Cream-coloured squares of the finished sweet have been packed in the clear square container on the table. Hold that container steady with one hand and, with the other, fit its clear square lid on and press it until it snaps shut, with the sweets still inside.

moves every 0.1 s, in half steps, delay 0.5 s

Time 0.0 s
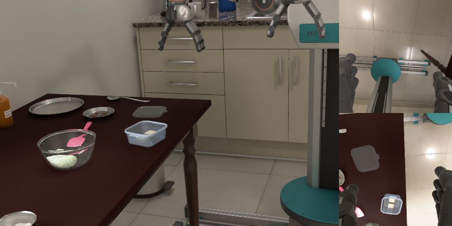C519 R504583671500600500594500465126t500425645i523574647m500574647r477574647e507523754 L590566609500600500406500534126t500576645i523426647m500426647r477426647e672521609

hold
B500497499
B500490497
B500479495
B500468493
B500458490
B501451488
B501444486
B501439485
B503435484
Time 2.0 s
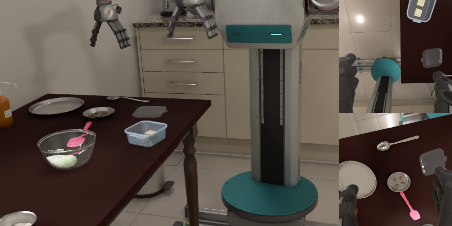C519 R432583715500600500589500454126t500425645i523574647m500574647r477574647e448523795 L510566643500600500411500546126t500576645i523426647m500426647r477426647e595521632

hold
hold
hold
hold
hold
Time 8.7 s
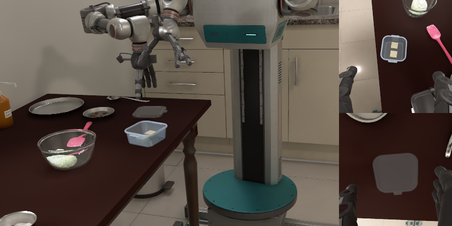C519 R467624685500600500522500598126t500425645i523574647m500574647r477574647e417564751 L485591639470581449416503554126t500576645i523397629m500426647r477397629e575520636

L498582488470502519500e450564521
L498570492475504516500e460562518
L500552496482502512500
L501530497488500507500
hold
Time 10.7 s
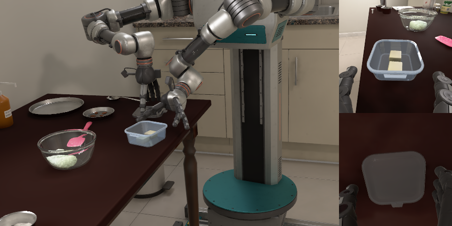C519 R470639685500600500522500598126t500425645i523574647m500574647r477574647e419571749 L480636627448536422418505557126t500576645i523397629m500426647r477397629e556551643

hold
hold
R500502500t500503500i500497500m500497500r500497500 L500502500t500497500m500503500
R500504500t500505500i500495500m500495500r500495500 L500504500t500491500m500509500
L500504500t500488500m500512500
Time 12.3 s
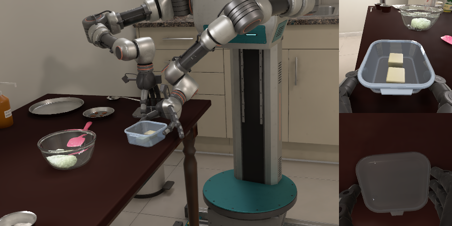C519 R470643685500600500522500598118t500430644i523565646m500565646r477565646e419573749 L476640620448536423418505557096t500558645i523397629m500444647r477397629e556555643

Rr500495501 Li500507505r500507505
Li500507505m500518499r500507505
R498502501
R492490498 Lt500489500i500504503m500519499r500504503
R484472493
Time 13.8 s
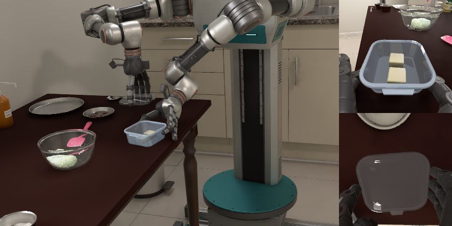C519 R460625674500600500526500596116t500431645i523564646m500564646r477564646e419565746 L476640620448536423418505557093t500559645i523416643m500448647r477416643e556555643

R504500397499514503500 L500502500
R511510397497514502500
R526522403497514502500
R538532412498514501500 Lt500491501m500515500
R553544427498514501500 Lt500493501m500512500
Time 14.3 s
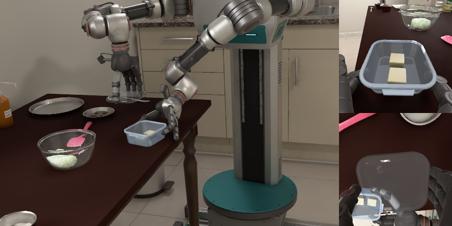C519 R454616649501600501538499593116t500431645i523564646m500564646r477564646e426562727 L476640620448536423418505557093t500559645i523411640m500449647r477411640e556555643

R563550444497514504500 Lt500495501m500509501
R556542469497510504500 Lt500496501i500498499m500507501r500498499
R539530488498504501500 Lt500497500i500497497m500505500r500497497
R520516498 Lt500496501i500496497m500507500r500496497
Lt500492501i500497498m500511500r500497498
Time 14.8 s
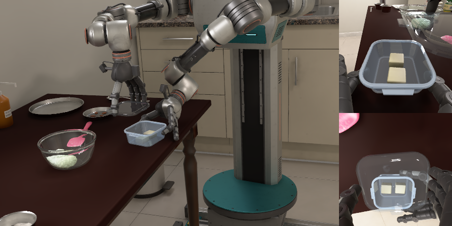C519 R459619623501600501549499587116t500431645i523564647m500564646r477564646e445562704 L476640620448536423418505557093t500559645i523411640m500448646r477411640e556555643

Lt500491501i500498498m500513500r500498498
Lt500490501i500499499r500499499
R500502500 Lt500491501i500501501m500513500r500501501
R500508500 Lt500492501i500505503r500505503
R501514502498500501500 Lm500512500
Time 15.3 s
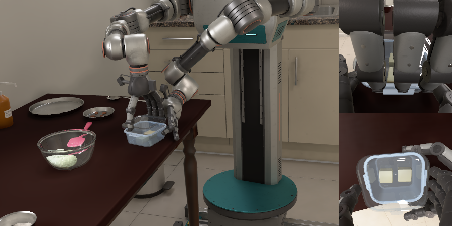C519 R471628615500600500556500583116t500431645i523564647m500564646r477564646e455566696 L476640620448536423418505557095t500560645i523411640m500447646r477411640e556555643

R501514502 Lt500493501i500502501m500511500r500502501
R500510500 Li500502501r500502501
R500508500 Lt500494501m500510501
R500508500 Li500501500m500509501r500501500
R500508500
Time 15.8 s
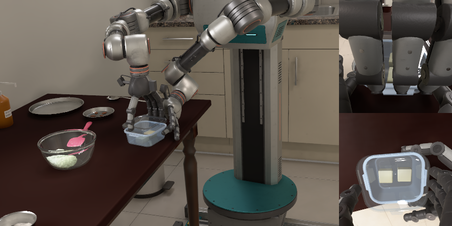C519 R471629615500600500555500583116t500431645i523564647m500564646r477564646e455567696 L476640620448536423418505557094t500559645i523411640m500448646r477411640e556555643

R500506500 Lt500493501m500510500
R500504500 Lt500491501i500502501m500514500r500502501
Lt500489501i500504502m500516500r500504502
Lt500487501i500505503m500519499r500505503
Li500505502m500520499r500505502
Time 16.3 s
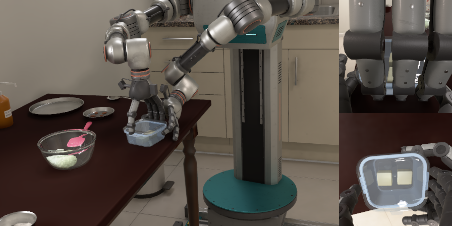C519 R471632615500600499555501583116t500431645i523564647m500564646r477564646e455568697 L476640620448536423418505557094t500559645i523415642m500448647r477415642e556555643

Rt500505502i500497501m500497501r500497501 Lt500486501
Rt500502500i500499500m500499500r500499500 Lr500503501
Rt500499500i500501500m500501500r500501500 Lt500487501i500501501
Rt500499500r500501500
Rt500498500i500502500m500502500r500502500
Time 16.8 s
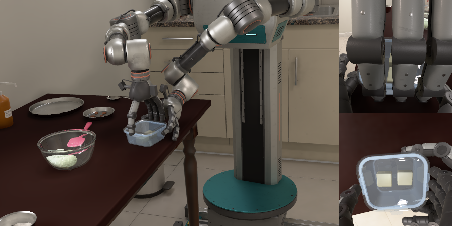C519 R471632615500600499556501583116t500431645i523564646m500564646r477564646e455568697 L476640620448536423418505557093t500559645i523418643m500448646r477418643e556556643

Rt500498500i500503500m500503500r500503500
Rt500496500i500504500m500504500r500504500
Rt500498500i500504500m500504500r500504500
Rt500500501
Rr500501501
hold
R500496500t500501500
R499490498
R501484497502498499500
R503482496503498498500
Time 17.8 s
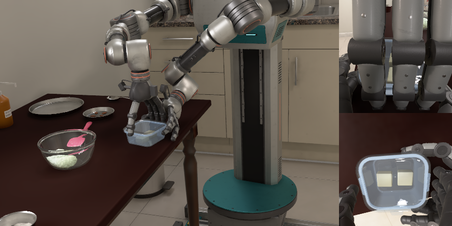C519 R471633615500600499555501583126t500426645i523571646m500571646r477571646e455569697 L476640620448536423418505557092t500559645i523422645m500449646r477421644e556555643

hold
hold
hold
hold
Rt500503500i500496501m500496501r500498500
Rt500508500i500491501m500490501r500492500
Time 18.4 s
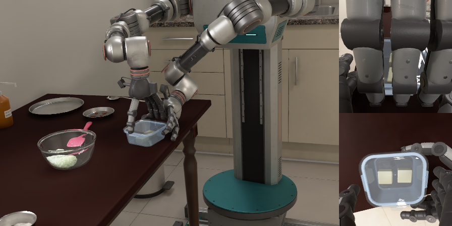C519 R471630615501600500555499584126t500427645i523571646m500571646r477571647e455567696 L476640620448536423418505557092t500559645i523422645m500449646r477421644e556555643

Rt500512500i500487500m500487500r500489500
Rt500510500i500489500m500488500r500489500
Rt500508500i500490500m500491500r500490500
Rt500506500i500496500r500496500
Rt500505500i500496500m500497500r500496500
Rt500496500i500499500r500499500
Rt500501501i500496500m500496500r500496500
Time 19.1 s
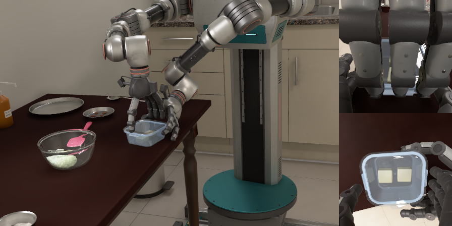C519 R471629615501600501555499584111t500434645i523563647m500563647r477564647e456567696 L476640620448536423418505557092t500559645i523422645m500449646r477421644e556555643

Rt500501500i500499500m500499500r500498500
Rt500504500i500499500m500499500r500499500
Rt500508500i500497500m500498500r500497500
Rt500500499i500501500m500501500r500501500
R500504500t500501499r500501500
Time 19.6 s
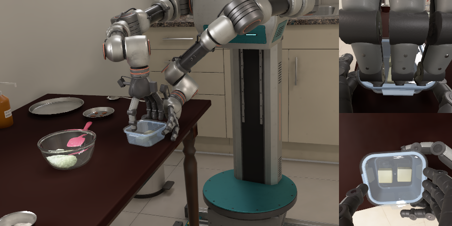C519 R471629615501600501555499584095t500440646i523554647m500553647r477555647e456567696 L476640620448536423418505557092t500559645i523422645m500449646r477421644e556555643

R500510500m500502500r500501500
R499514498
R499518498
R500524500
R500528500r500499500
R498534501
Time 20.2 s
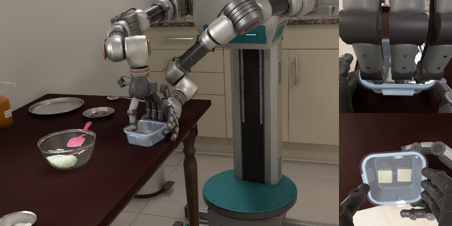C519 R471630615501600501555499584090t500445645i523552647m500552647r477553647e456567696 L476640620448536423418505557092t500559645i523422645m500449646r477421644e556555643

R498538501t500499500
R498538501
hold
hold
R498536501i500499501
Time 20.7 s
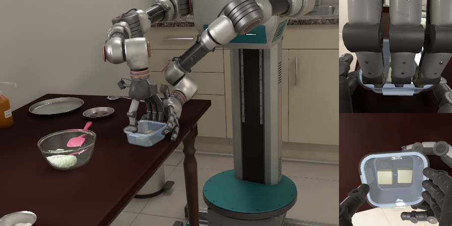C519 R471631615501600501555498584091t500445645i523554646m500554646r477554647e457568695 L476640620448536423418505557092t500559645i523422645m500449646r477421645e556556643

R498524501t500500501r500498501
R498510501
R497496499t500500501m500501501
R497488499
R500486500
Rr500501500
Ri500501500
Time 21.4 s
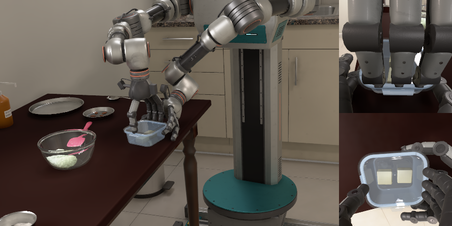C519 R471631615501600502555498584091t500444644i523553646m500553646r477554646e457568695 L476640620448536423418505557092t500559645i523422645m500449646r477422645e556556643

hold
R499498498t500497500i500504500m500503500r500504500 Lt500490501m500514500
R499486498t500491500i500509500m500509500r500510500 Lt500497500m500505500
R500472500t500488500i500514500m500514500r500514500 Lt500501500m500499500
R499460498t500483500i500517500m500515500r500517500 Lt500501500m500499500
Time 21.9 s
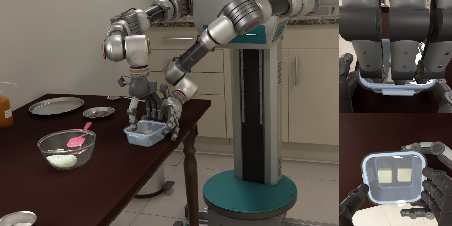C519 R471629615501600501555499584092t500444645i523553647m500554647r477553647e456567696 L476640620448536423418505557092t500559645i523422645m500449646r477422645e556555643

R496454497t500489500m500509500r500512499 Lt500502500m500499500
R497450495m500506499 Lt500502500m500498500
R496452493t500496499 L501500502t500506501i500495498m500493500r500496498
R495452491r500501500 L510496513t500512501i500486492m500483500r500484491
R492452490 L520488528i500483489m500481500r500485492
R491450489m500501500 L532470542t500509500i500484489m500487500r500483489e500468500
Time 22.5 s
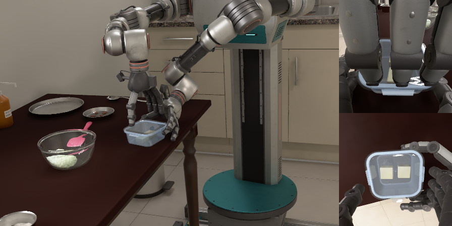C519 R471623614501600501555499584117t500433646i523567647m500568647r477567647e455564696 L476640620448536423418505557096t500560645i523422645m500446646r477422645e556555643

R493454488 L538454552i500488491r500488491e501454502
R493462492 L536440549i500492494e504442503
R494474494 L530432541i500495496
R497486495 L521434529r500498498
L515444519
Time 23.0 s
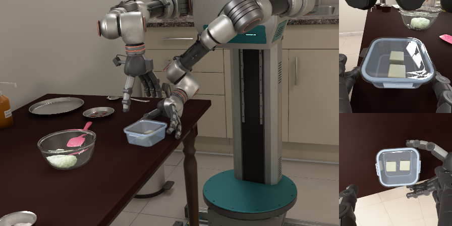C519 R470610612501600501555499584126t500425645i523574647m500573647r477574647e457556694 L478639623448536423418505557123t500571646i523411640m500431646r477410639e556554642

L508466510i500499499r500499499
hold
hold
hold
hold
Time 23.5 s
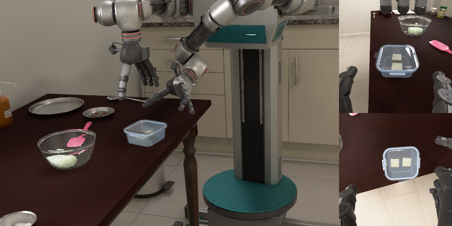C519 R468601610501600501555499584126t500424645i523574647m500574646r477574647e460551692 L487623635448536423418505558126t500576645i523398630m500426646r477398630e558539643

hold
hold
hold
hold
hold
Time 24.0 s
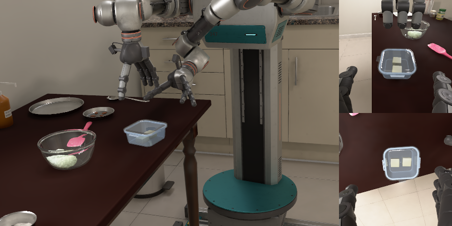C519 R468601610501600501555499584126t500424645i523574647m500574647r477574647e460551692 L488619636448536423418505557126t500576645i523398629m500426646r477398629e559536643

hold
hold
hold
hold
hold
